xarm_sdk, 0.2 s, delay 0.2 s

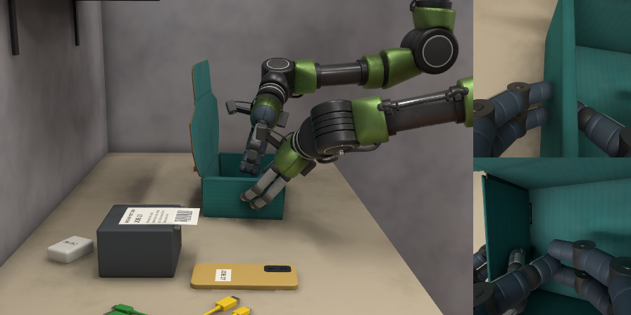R 466 9 79, 24 44 -86, 8 -90 -43, 0, tips 0 -2 140, 12 5 143, -12 6 143. L 455 88 44, 65 -16 -74, -5 -99 17, 4, tips 0 13 144, 12 -7 145, -12 -8 144. Base. Camera 381 1118 363, 10 -97 -23, -100 -10 0
right.set_servo_cartesian([465.8, 8.5, 79.1, -153.5, -14.8, -2.1])
right.set_gripper_position(0)
right.move_thumb(0.0, -1.9, 139.9)
right.move_index(11.5, 5.5, 143.4)
right.move_middle(-11.5, 6.1, 143.2)
left.set_servo_cartesian([454.7, 88.3, 43.9, 167.4, -40.5, 5.4])
left.set_gripper_position(26)
left.move_thumb(0.0, 13.0, 143.5)
left.move_index(11.5, -7.4, 144.9)
left.move_middle(-11.5, -8.4, 143.8)
base.move(0.0, 0.0, 0.0)

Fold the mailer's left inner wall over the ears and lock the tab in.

right.set_servo_cartesian([495.8, 82.5, 113.8, -136.4, -23.0, -2.8])
right.set_gripper_position(43)
right.move_thumb(0.0, -12.0, 145.0)
right.move_index(11.5, 11.6, 146.4)
right.move_middle(-11.5, 11.5, 146.4)
left.set_servo_cartesian([455.3, 87.4, 43.3, 180.3, -44.7, -3.1])
left.set_gripper_position(4)
left.move_thumb(0.0, -0.2, 138.3)
left.move_index(11.5, -1.2, 143.2)
left.move_middle(-11.5, 8.0, 135.8)
base.move(0.0, 0.1, 0.0)
